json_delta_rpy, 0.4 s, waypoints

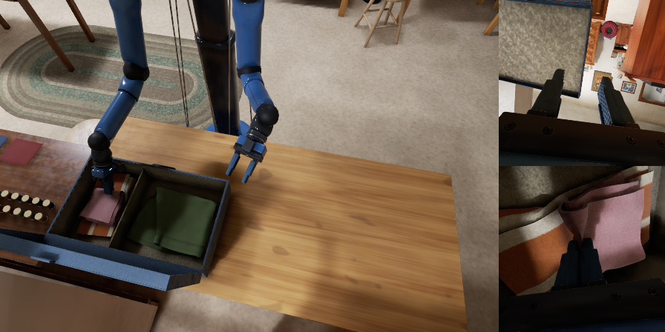R 614 -241 62, 50 5 -86, 86 9 50, 7. L 538 299 329, 93 -20 -31, 22 98 1, 47. Base. Camera 935 462 1170, -46 -14 -88, -27 96 -1

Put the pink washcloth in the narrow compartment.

{"right": {"position": {"x": -5.8, "y": -0.2, "z": 13.5}, "rotation": {"roll": -0.2, "pitch": 0.5, "yaw": 0.0}, "grip": 0.32}, "left": {"position": {"x": 0.2, "y": 0.0, "z": 0.0}}}
